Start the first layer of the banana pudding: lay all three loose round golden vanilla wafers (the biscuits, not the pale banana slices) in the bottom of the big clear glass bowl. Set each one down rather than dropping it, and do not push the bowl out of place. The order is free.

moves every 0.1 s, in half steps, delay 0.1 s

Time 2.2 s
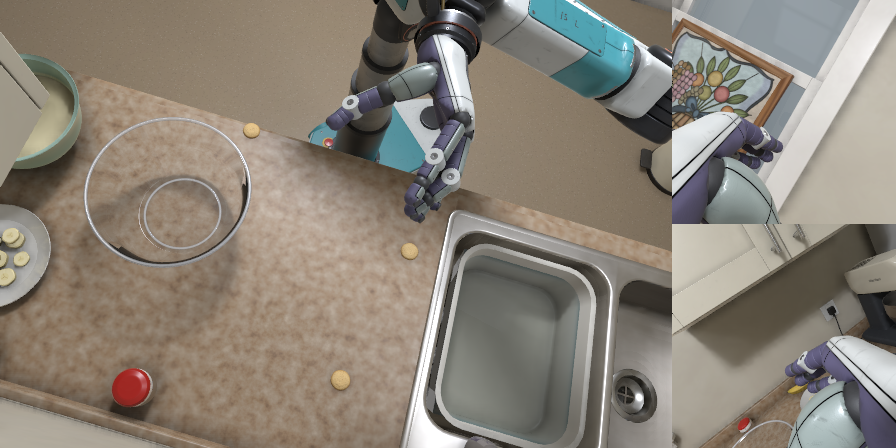C571 R429640408547532418414496450093t515490622i521603619m504605623r487605619l472601598e455689506 L521601299424526440445524580093t515510622i521397619m504395623r487394619l472399598e619626338

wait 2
Re504498502 Le501500498
Re506496505 Le500498496
Re510494507 L502502501e501498494
R502502501e512492508 Le501498494
Re514490509 Le500496491
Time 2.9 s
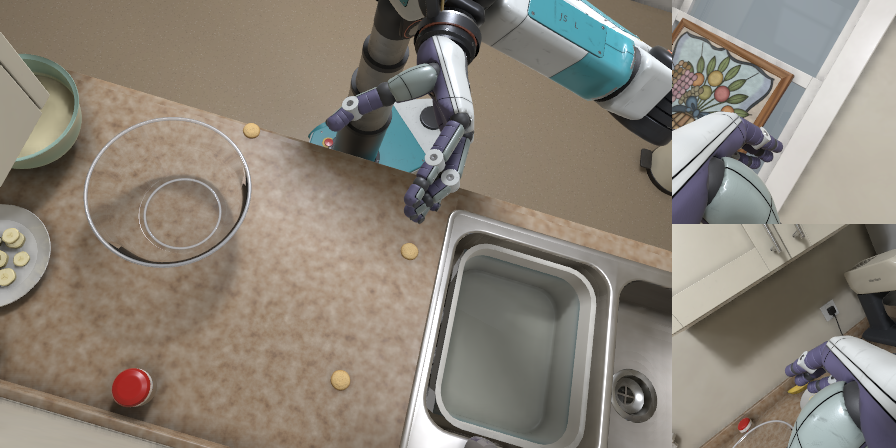C571 R429639408547532418414496450093t515490622i521603619m504605623r487605619l472601598e456688507 L521601299424526440445524580093t515510622i521397619m504395623r487394619l472399598e619625338

Re515488509 Le500498491
Re517484510 Le498500490
Re519482511 Le496504489
Re519482511 Le494510489
Re519482511 Le491518487
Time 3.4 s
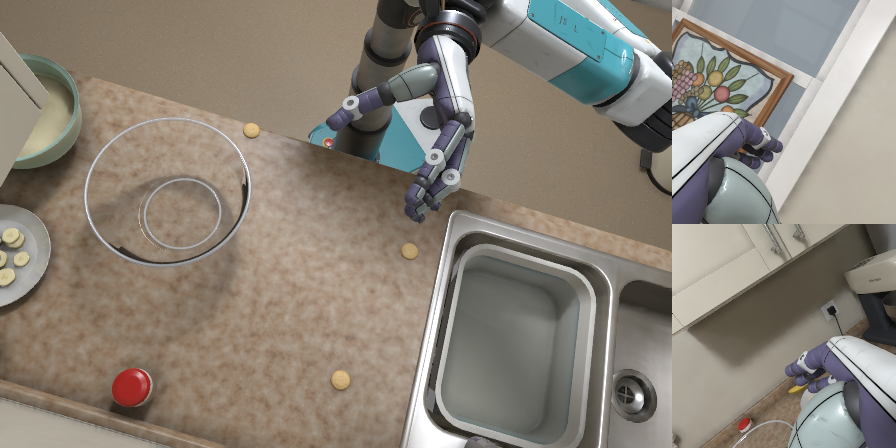C571 R429640408547532418414496450093t515490622i521603619m504605623r487605619l472601598e460684509 L521601299424526440445524580093t515510622i521397619m504395623r487394619l472399598e619625335

Re517480510 Le486530487
Re518480508 Le481536489
Re518480508 L500500500e481534493
Re516482508 Le486526498
Re513484506 Le491518500
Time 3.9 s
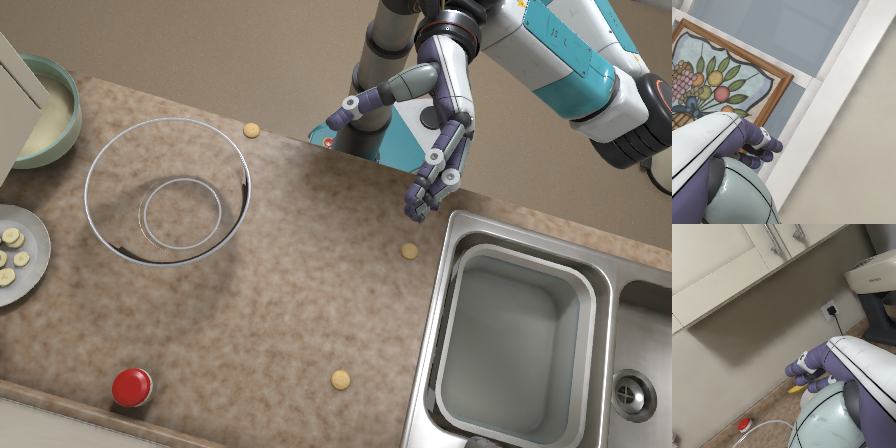C571 R429640408547532418414496450093t515490622i521603619m504605623r487605619l472601598e466678512 L521601299424526441445524580093t515510622i521397619m504395623r487394619l472399598e614634332

R501498503e509486504 Le495512502
R502496501e507488503 L502498501e496506503
Re505492503 L500498500
R500498500
hold
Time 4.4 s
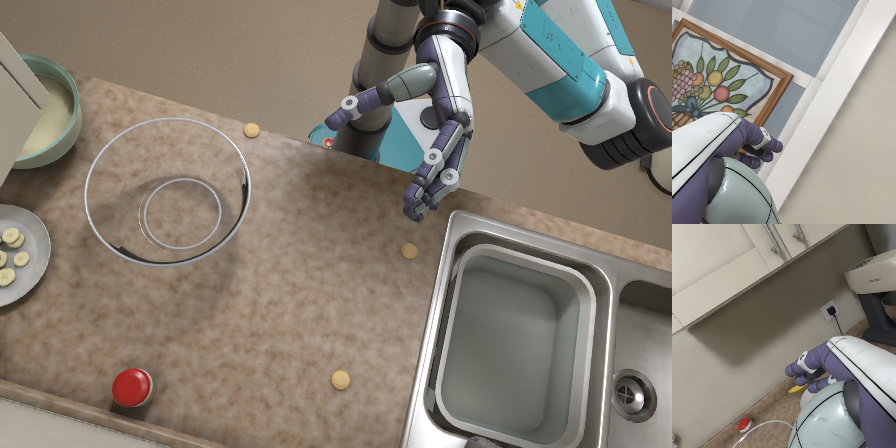C571 R429640408547532418414496449093t515490622i521603619m504605623r487605619l472601598e468676513 L521601299424526440445524580093t515510622i521397619m504395623r487394619l472399598e613636333

hold
Lm500501500
Li498500500m500512501r500507502l500501501
Li496500500m500542493r500531502l501516506
Li495500500m501555481r502561485l505545503
Lm502552469r503564461l508561485
R500500500 Lr502544457l508550470
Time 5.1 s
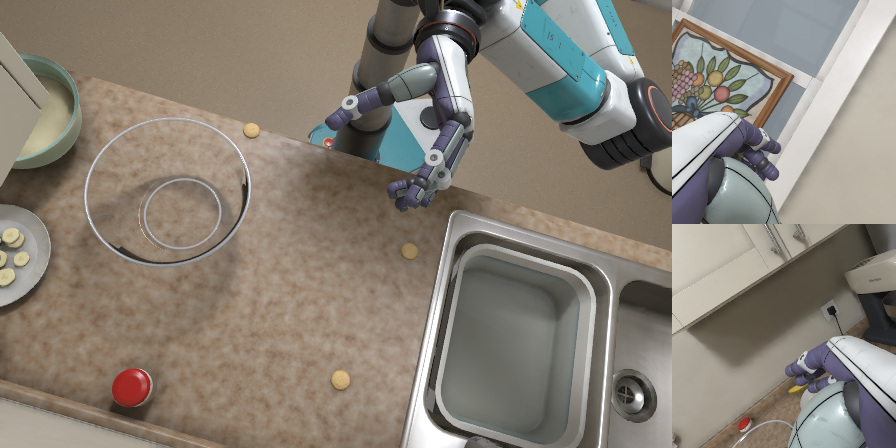C571 R429639408547532418414496449093t515490622i521603619m504605623r487605619l472601598e468675513 L521601299424526440445524580081t515510622i518397619m504432618r489425622l473415605e613636333

Li499500500r502517470l506527472
L502498501m501506492r501502491l503509483
R502498501 Lm500503493r501501497l502502496
L502510496t500496500i500503501m500502494l502502494
L505526489504500497500t500493500i500506502r500501498l502501496
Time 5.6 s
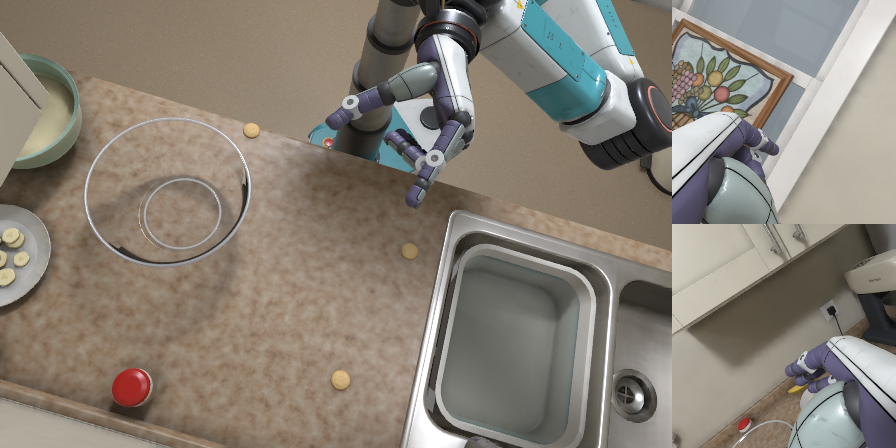C571 R429640408547532418414496449093t515490622i521603619m504605623r487605619l472601598e468675513 L521601299424526440445524580065t515510622i516397619m506463590r491468580l480467575e613636333

L512550479507502494500t500490500i499509503
L518572471508502493500t500489500i499510503e510584531
L522590466510500489500t500490496i499510497e517580539
L525594465513500486500t500488489i500511491e521568541
L523596465516502485500t500490487i501511486e522556539
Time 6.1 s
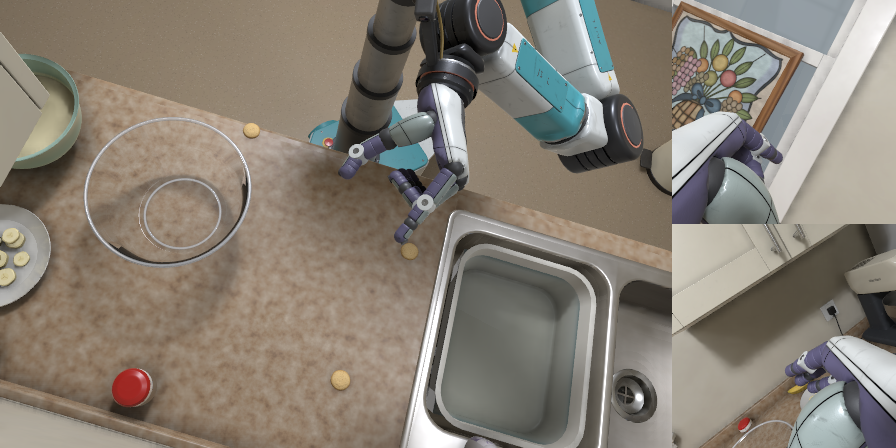C571 R429639408547532418414496449093t515490622i521603619m504605623r487605619l472601598e468675513 L525617293425534443448522582046t515497622i515409622m506463587r491469578l481468571e615653339

L523596465516502485500t500491489i501508488e522542537
L523594465517500483500t501495493i501503493e521530530
L522594466517502482500t500497498i500501500r500500499e519520525
L522596466519502483500t501492498i501507498m500501497r500501497l501500497e519512520
L522596466520502481500t500498500i500501500m501500500r500500499l501500500e515506516
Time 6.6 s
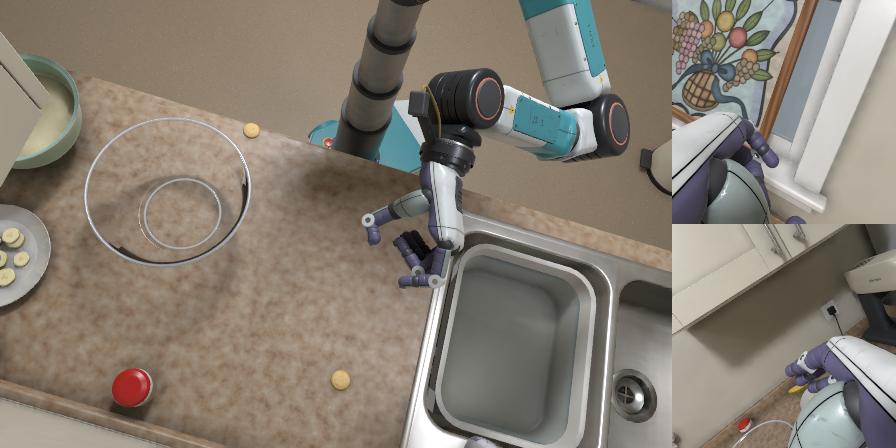C571 R429640408547532418414496449093t515490622i521603619m504605623r487605619l472601598e468675513 L531644283431553451452517586027t516484607i516420608m506463587r491469578l481468571e621664348

L522596466520502481500t500495499i500505498m500501498r500501498l501500498e511502510
L521596465518502480500t500503500i500497498m500500502r500500501l501500501e509498504
L520596467517502482500e506494501
L520596467519502483500e502492496
L520598467517502482500e496494494
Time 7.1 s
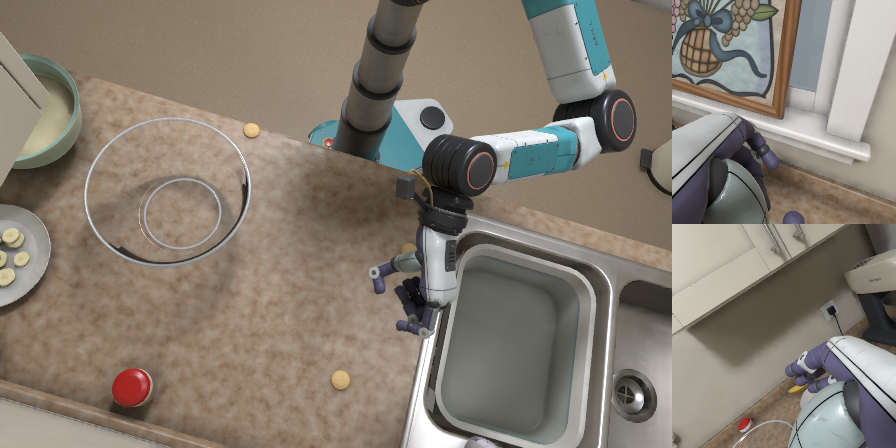C571 R429639408547532418414496450093t515490622i521603619m504605623r487605619l472601598e468675513 L537672274441572464456509589023t516482607i516422606m506464586r491469578l482468570e624665351

L518596466517500483500e492494489
L518596466516500485500e487498490
L515598467513502486500e483502490
L512594470510502489500e476508491
L506588472508500493500e472516494
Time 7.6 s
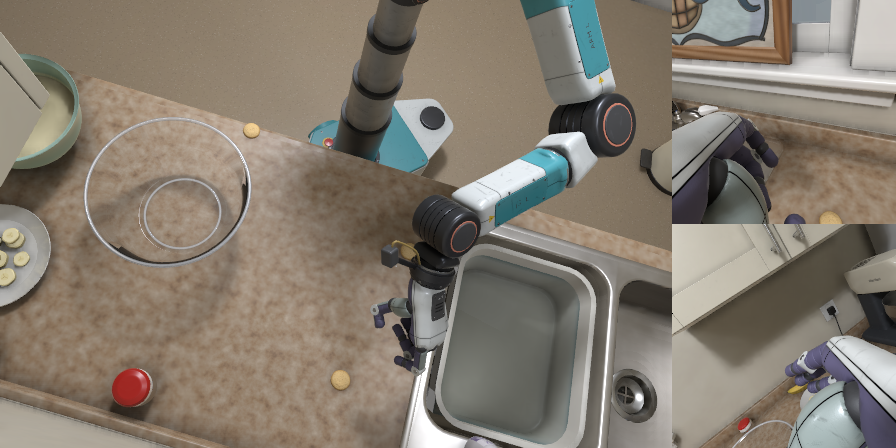C571 R429639408547532418414496450093t515490622i521603619m504605623r487605619l472601598e468675513 L542700265453585477459502591025t516483607i516421605m506464587r491469578l482468570e621664348

L501574478504500495500
L496554485
L494530493
L496510498500500500500
L500500500
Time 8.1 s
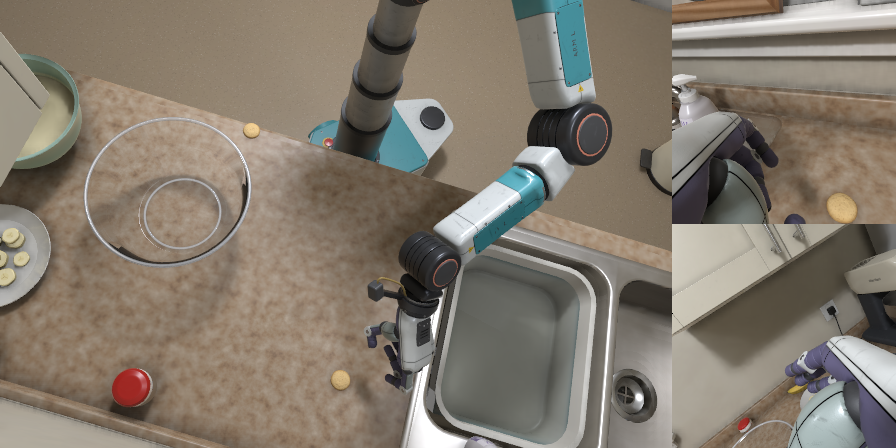C571 R429639408547532418414496450093t515490622i521603619m504605623r487605619l472601598e468675513 L542717260456588480459500591025t516483607i516421605m506464587r491469578l482468570e615669348

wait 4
L502498501
hold
hold
hold
L489510495
L476522489
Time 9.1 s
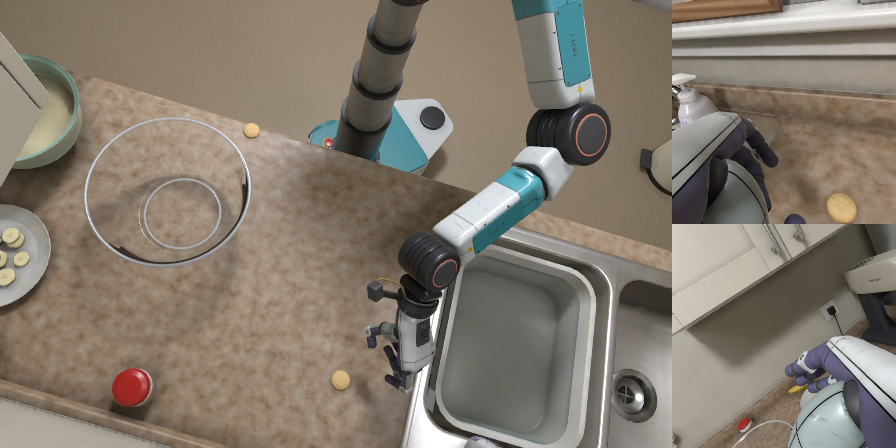C571 R429639408547532418414496450093t515490622i521603619m504605623r487605619l472601598e468675513 L542718260456588480459500591025t516483607i516421605m506464587r491469578l482468570e614669348

L463540480
L453552473
L453556478
L462552482500500500500
L475544488
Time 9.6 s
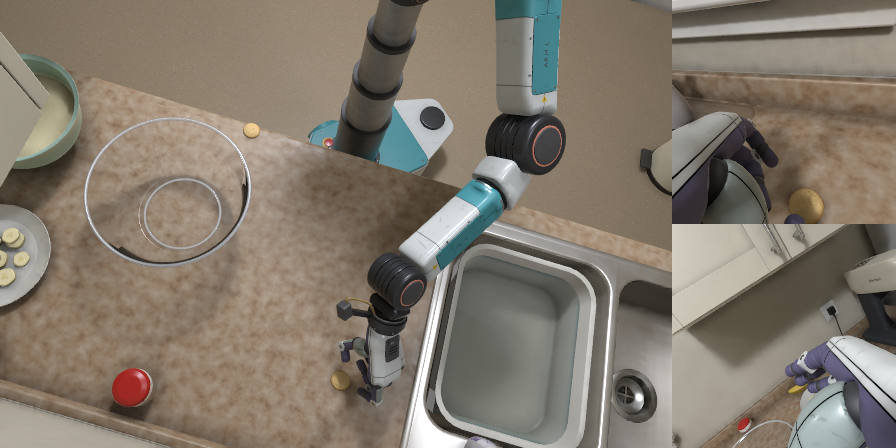C571 R429640408547532418414496450093t515490622i521603619m504605623r487605619l472601598e468675513 L531730254456588481459500591025t516483607i516421605m506464587r491469578l482468570e599675347

L486536493
L493526497
L498516499
L500512500
L500510500
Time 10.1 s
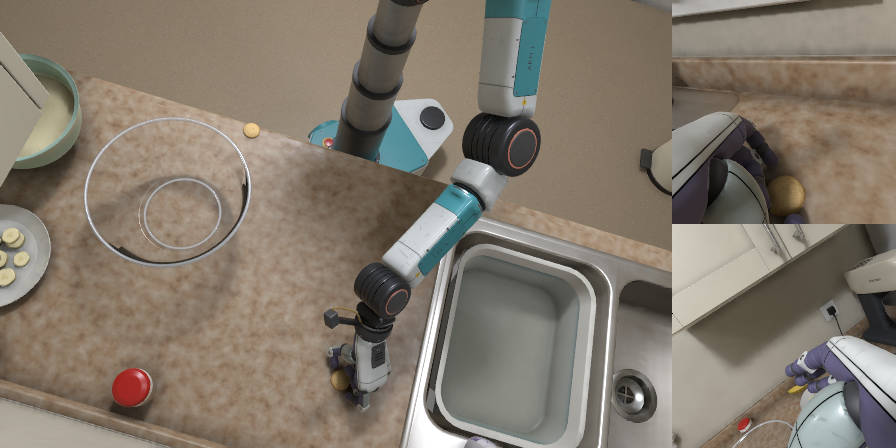C571 R429639408547532418414496450093t515490622i521603619m504605623r487605619l472601598e468675513 L528738253457588481459500591025t516483607i516421605m506464587r491469578l482468570e590678347

L500506500
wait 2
L500500500t500498499i500502500
Lt500496498i500505500
L501498498t500496498
L503498499t500496498i500505500
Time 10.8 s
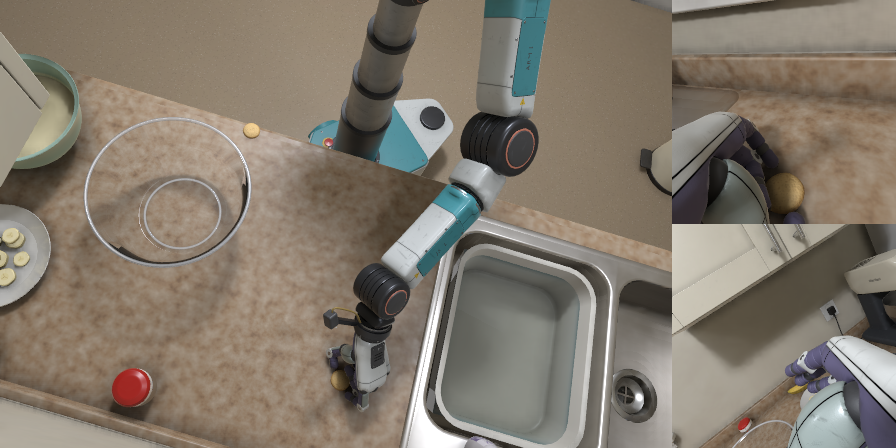C571 R429640408547532418414496450093t515490622i521603619m504605623r487605619l472601598e468675513 L528739253456588481459500591023t517481606i516422605m506464587r491469578l482468570e589679348

Lt501495499i501505500
Lt501495499i501505500
Lt501496500i501505500
Lt500497500i500505500
Lt500502500i500501500
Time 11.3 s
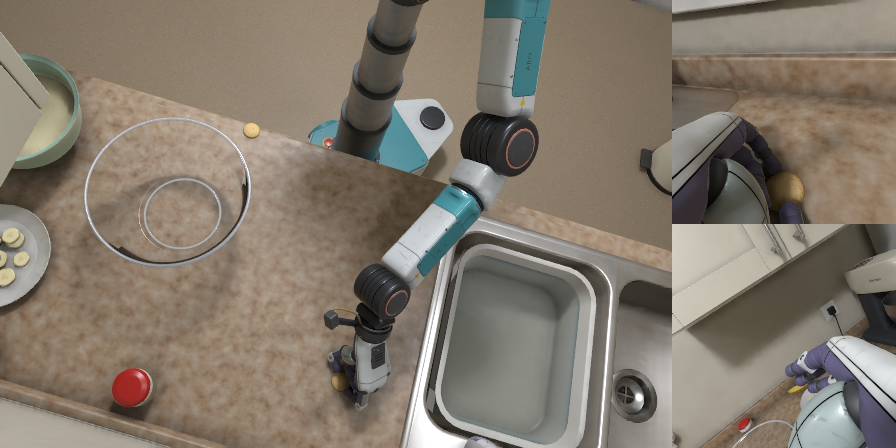C571 R429639408547532418414496449093t515490622i521603619m504605623r487605619l472601598e468675513 L528739253456588481459500591013t517474604i518430605m506464587r491469578l482468570e590679347

Lt500500499i500502499m500500498r500500498l501500499
L500500500m500502496r500501496l501501497
Lt500497499i500503499m500502496l502501496
Lm500502496r500501496
Li500503499m500501496r500501496l501500497
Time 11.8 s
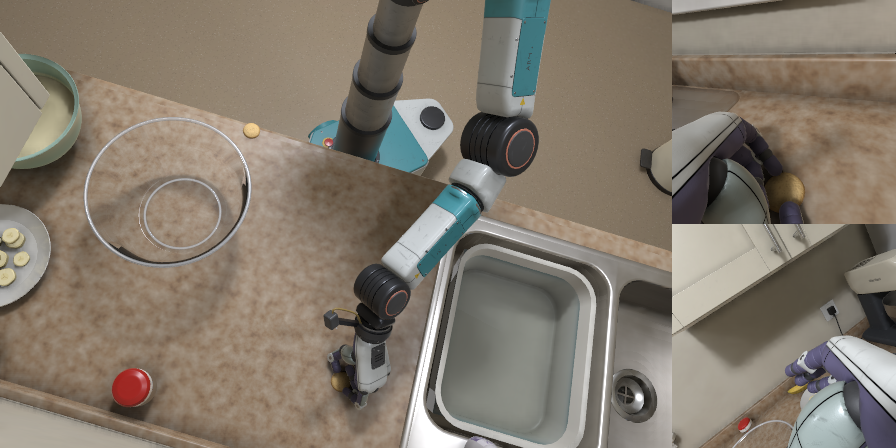C571 R429639408547532418414496449093t515490622i521603619m504605623r487605619l472601598e468675513 L528739252457588481459500591011t517474604i518432605m506466583r492470575l482469567e590679347

L500498500r500501496
L500496500m500500497l501500498
Lr500500497
L502494501
L502490501
L499486502
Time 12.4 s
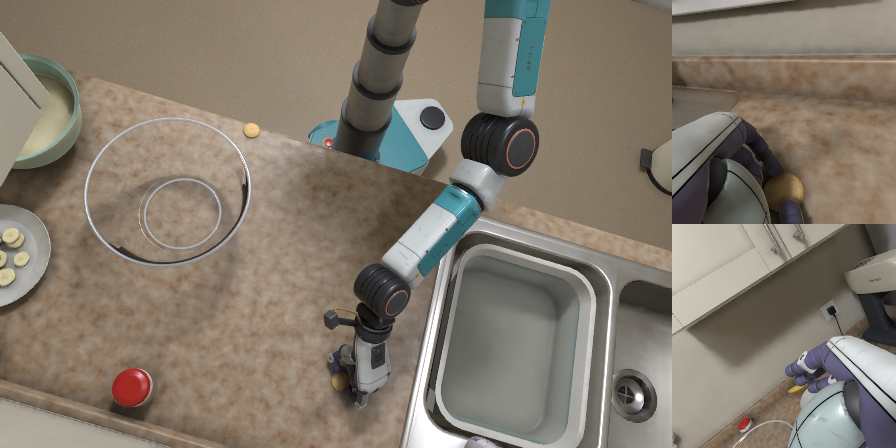C571 R429639408547532418414496449093t515490622i521603619m504605623r487605619l472601598e468675513 L528738252457588481459500591010t518474604i517432605m506466579r492471571l483469563e590679347

L495472506e512490493
L489456510e518486491
L476436522500504500500
L462424535500510500500
L451420543500514500500
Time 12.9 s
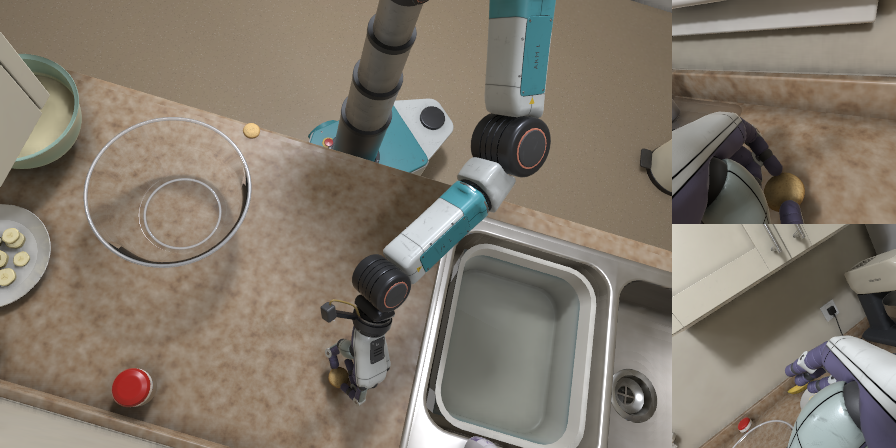C571 R429639408547532418414496449093t515490622i521603619m504605623r487605619l472601598e468675513 L524726256456588481461500592010t518474604i517432605m506466579r492471571l483469563e595675346

L442428552500518500500
L435436558500522500500m500500499
L430444560502522501500i501504499m500500498r500500498l501500500e493488490
L426452563502524501500t500498499m500501497r500500497l501500499
L426458565500526500500t500496498i501506498m500501497r500500496l501500498
